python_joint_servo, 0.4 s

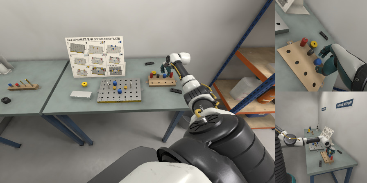R joints 26 46 57 48 -56 -14, 492 -622 59, -1 1 -100, 98 -20 -1, 39, tips 15 19 124, 24 74 125, 7 74 126, -10 40 66, -21 40 60. Torso joints 441. Base. Head -35 50. Camera 54 -51 679, 52 -37 -77, -58 -81 0
arm.servo_j([0.461, 0.803, 0.993, 0.846, -0.976, -0.244])
arm.gripper.move(0.039)
arm.move_thumb(0.015, 0.019, 0.124)
arm.move_index(0.024, 0.074, 0.125)
arm.move_middle(0.007, 0.074, 0.126)
arm.move_ring(-0.010, 0.040, 0.066)
arm.move_little(-0.021, 0.040, 0.060)
torso.move(0.441)
base.move(0.000, 0.000, 0.000)
head.move(-0.619, 0.879)

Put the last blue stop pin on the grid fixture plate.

arm.servo_j([0.484, 0.772, 0.920, 0.839, -0.933, -0.293])
arm.gripper.move(0.040)
arm.move_thumb(0.015, 0.020, 0.124)
arm.move_index(0.024, 0.075, 0.125)
arm.move_little(-0.022, 0.040, 0.059)
